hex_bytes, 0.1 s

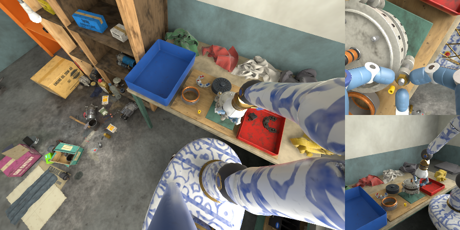R 262 575 263, 10 98 18, -55 21 -81, 22, tips 0 -20 133, 16 9 132, -17 9 133. Base. Camera 711, 0 92 40, 100 0 0

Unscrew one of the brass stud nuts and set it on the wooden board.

80080080080A802AC5D6C800800800800800800800800800800800800
